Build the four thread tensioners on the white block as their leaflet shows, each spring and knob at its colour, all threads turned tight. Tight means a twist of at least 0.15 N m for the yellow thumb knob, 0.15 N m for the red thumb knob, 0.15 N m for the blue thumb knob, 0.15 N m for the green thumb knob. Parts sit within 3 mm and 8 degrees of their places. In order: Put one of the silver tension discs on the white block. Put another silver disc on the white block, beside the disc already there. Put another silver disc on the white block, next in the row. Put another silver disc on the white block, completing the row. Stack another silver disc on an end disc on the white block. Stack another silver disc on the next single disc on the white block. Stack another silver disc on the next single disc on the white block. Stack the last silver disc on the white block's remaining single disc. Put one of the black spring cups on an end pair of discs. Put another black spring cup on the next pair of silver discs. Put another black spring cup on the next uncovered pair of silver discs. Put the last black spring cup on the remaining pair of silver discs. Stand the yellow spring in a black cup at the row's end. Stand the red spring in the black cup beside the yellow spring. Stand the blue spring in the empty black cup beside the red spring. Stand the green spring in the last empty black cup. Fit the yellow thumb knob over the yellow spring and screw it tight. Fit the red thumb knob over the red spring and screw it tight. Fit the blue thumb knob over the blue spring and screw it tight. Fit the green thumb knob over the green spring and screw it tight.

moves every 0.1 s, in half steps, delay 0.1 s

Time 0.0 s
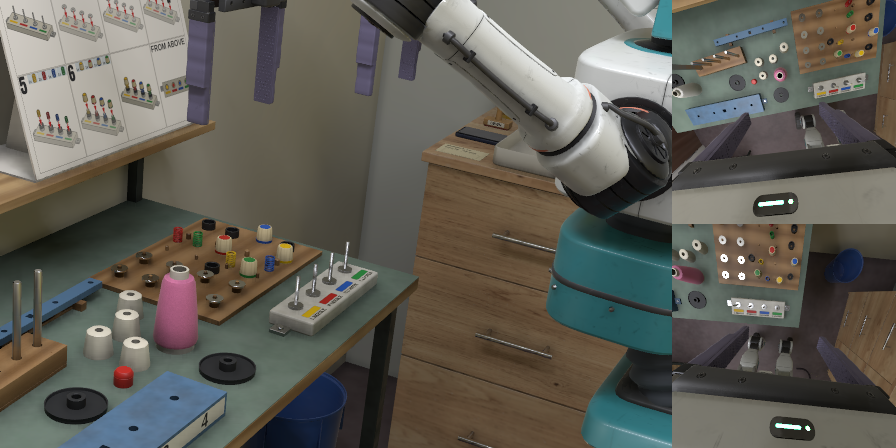C521 R528598646500600500548500588128e593543681 L479593572500600500548500588128e520541512

hold
R506504512502504501500
R516510532503510502500
R530518557504518505500
R541526579507524507500
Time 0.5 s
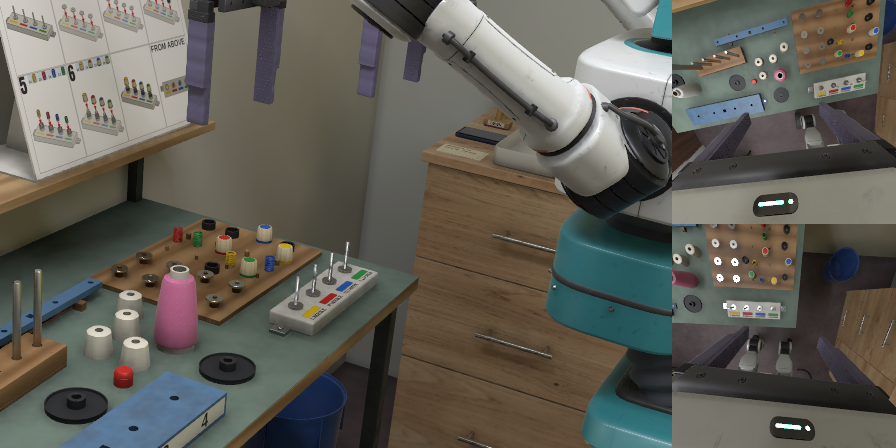C521 R530600651499600502553499585128e596543684 L479593572500600500548500588128e520541512

R547530591510528507500e572508555
R551532594508528506500e574510548
R549532592508528506500
R549530592510530507500
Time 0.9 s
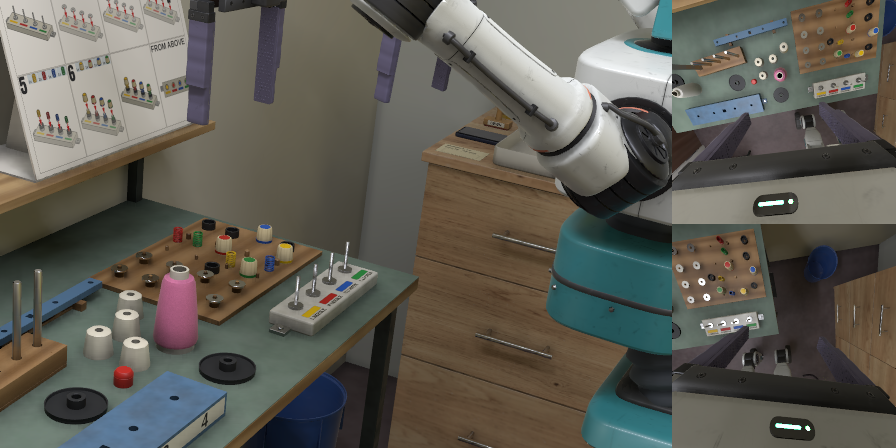C521 R541606671494599508569498572128e611545695 L479593572500600500548500588128e520541512

R551530594510530507500
R551530594510528507500
R551532594510528507500e570526526
R549530592510528507500e569526521
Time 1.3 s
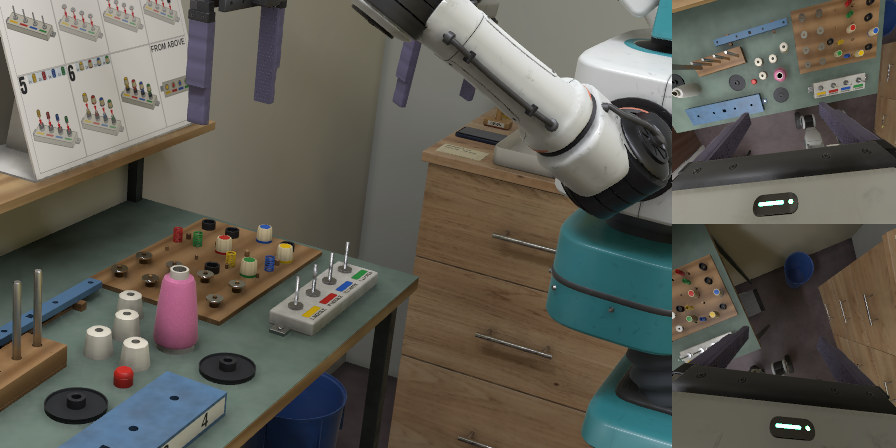C521 R552613691490598517583499555128e627552704 L479593572500600500548500588128e520541512

R544526579508526506500e555526516
R535520560505520504500
R520512537504512501500
R508506516503504500500
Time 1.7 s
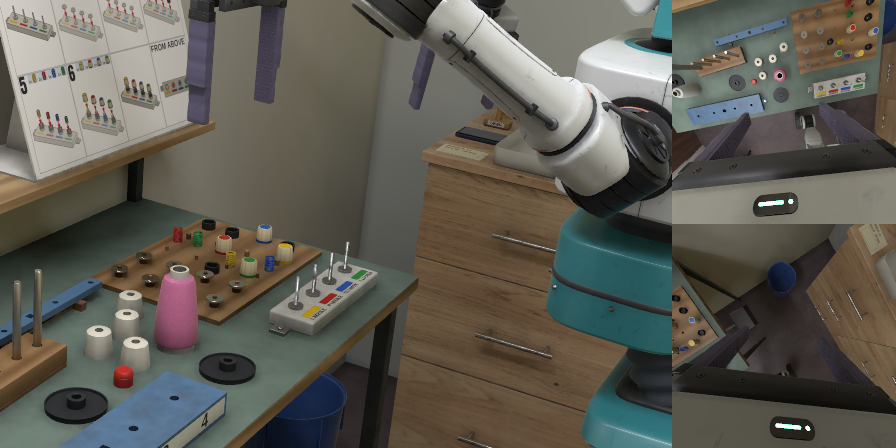C521 R561619707490597523592500539128e641558708 L479593573500600500548500588128e520541512

R500500503
hold
hold
hold
B500500501
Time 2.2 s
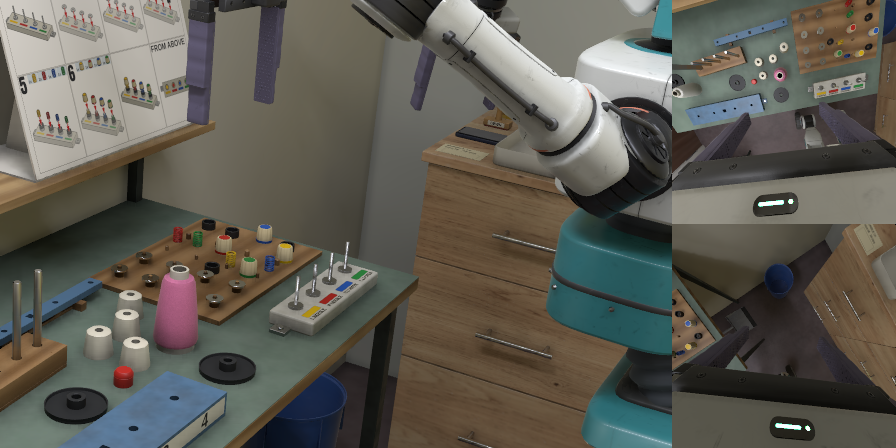C521 R561619708490597524592500539128e641558708 L479593572500600500548500588128e520541512

B500500507
B500500517
B500500530
R498500499 L500500497 B500500541
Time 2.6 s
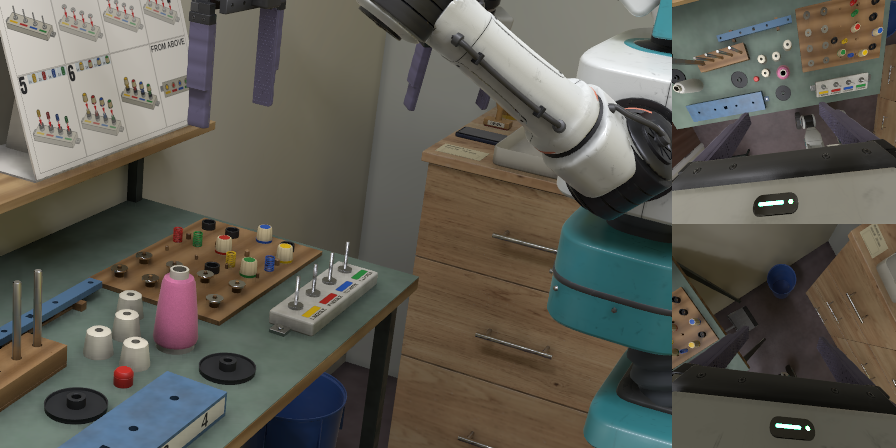C521 R554619704489597523590500544128e634558709 L479593566500600500544500590128e523541507

R497500498 B500500551
L500500497 B500500559
B500500566
B500500572
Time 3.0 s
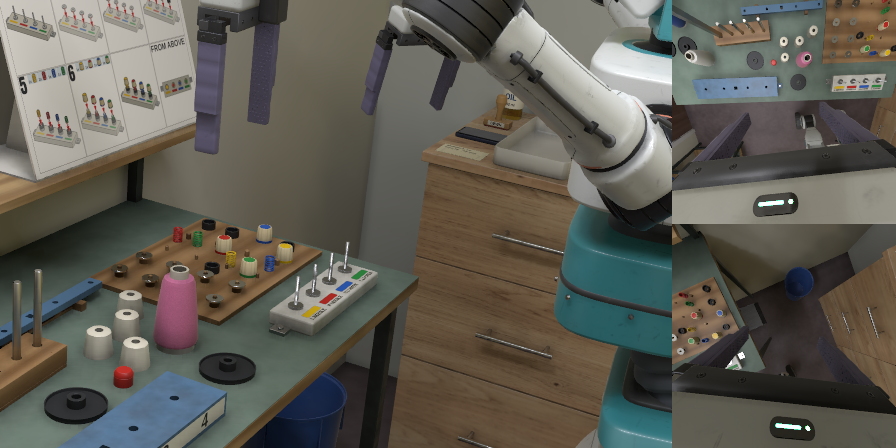C521 R533619690485597521581500559128e610558709 L483593540500600500527500596128e537541490

L501500498 B500500576
B500500577
B500500576
B500500574
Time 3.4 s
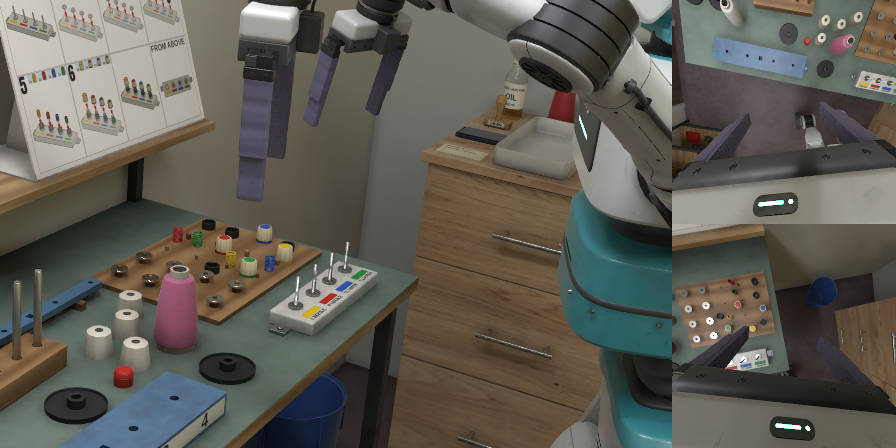C521 R511619670481597518567500574128e587558705 L493593512500600500507500600128e554541476

R500500500 B500500570
B500500564
B500500557
L499500502 B500500548
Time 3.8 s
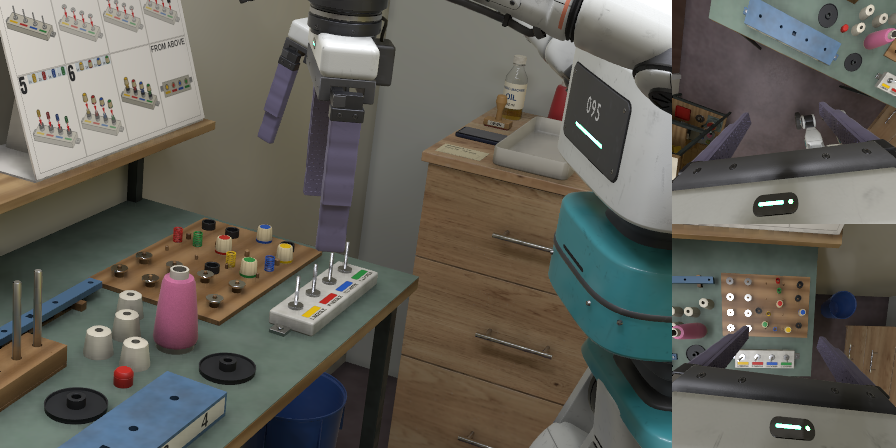C521 R494619645478597513551500586128e561558694 L509593487500600500487500599128e576541464

B500500537
R502500501 B500500526
R500500503 L499500502 B500500515
R500500503 L498500503
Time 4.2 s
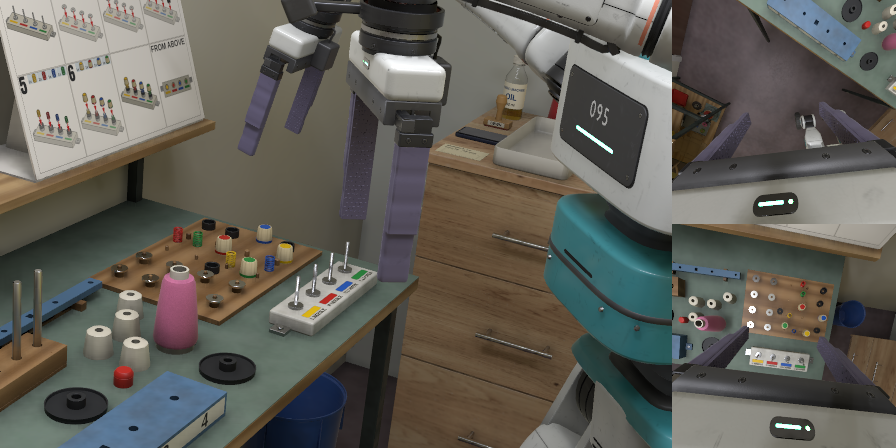C521 R488619631477597511541500591128e546558685 L519593476500600500476500597128e591541459

R500500503
hold
hold
hold
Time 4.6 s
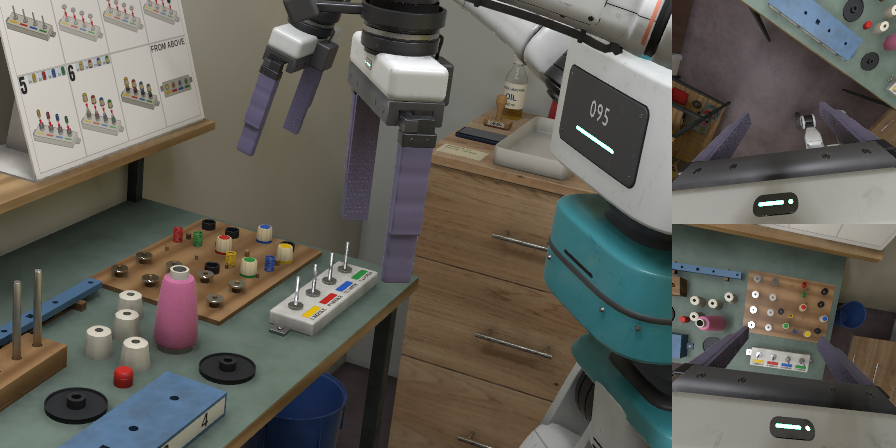C521 R488619631476597511541500591128e546558686 L519593476500600500476500597128e591541459

R492520487498500496488
R484542474496500492465
R478564459495502489500
R473576448495502486460
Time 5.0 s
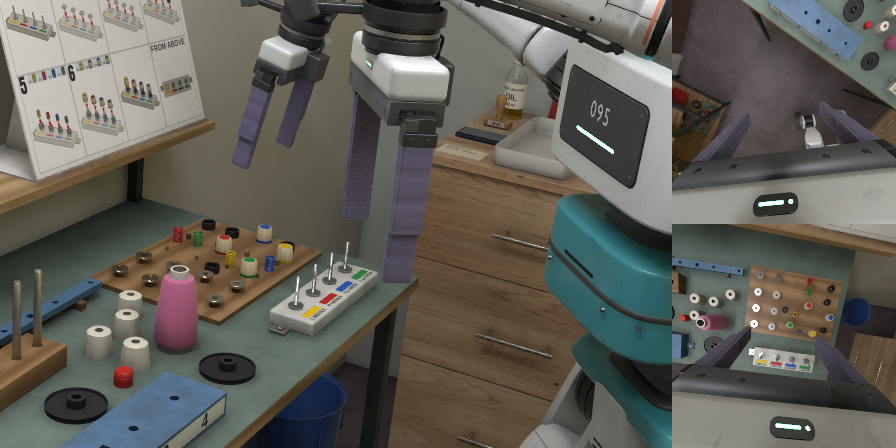C521 R486625627480598509541500591109e544559683 L519593476500600500476500597128e591541459

R471582444493500485472
R471584444491500486469
R470584446491502486500e455528443
R472584447492502487488
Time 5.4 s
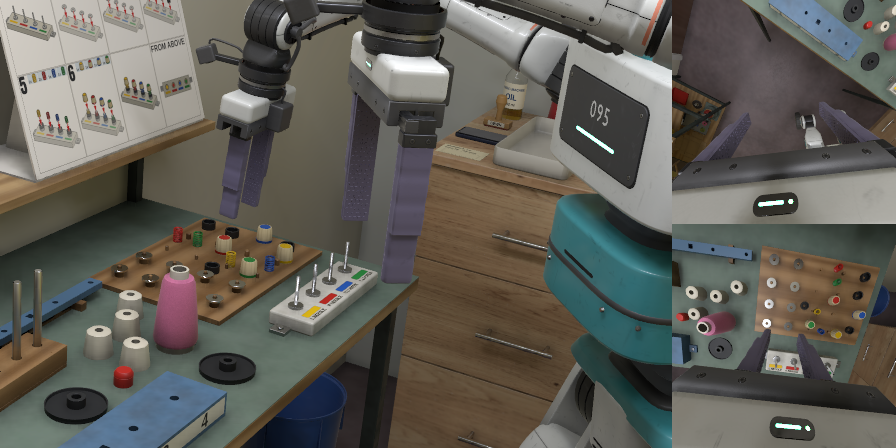C521 R480643616492600504542499591049e533563672 L519593476500600500476500597128e591541459

R476584455493500490500
R482584470495500494500
R491568486497500498500
R496548495
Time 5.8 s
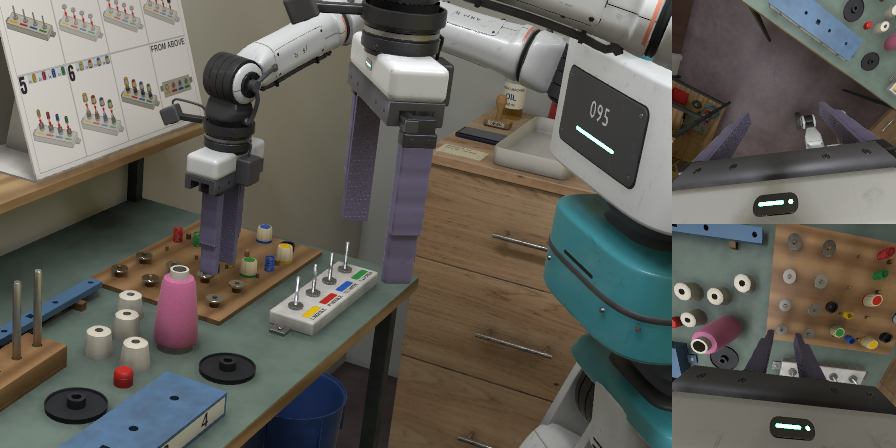C521 R475661607500600501543499590038e525572661 L519593476500600500476500597128e591541459

R500524497
R500508500
R500500500500500500500
hold
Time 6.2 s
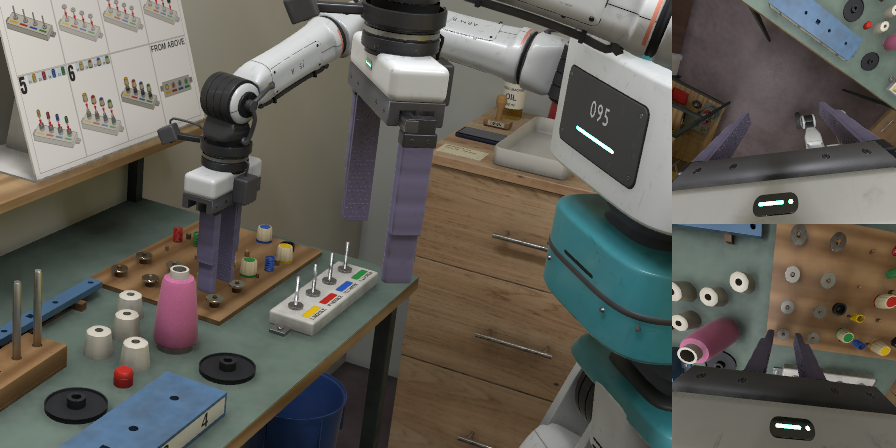C521 R475666607500600500543500590038e524575659 L519593476500600500476500597128e591541459

hold
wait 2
R501512498
R500524497
R500528497
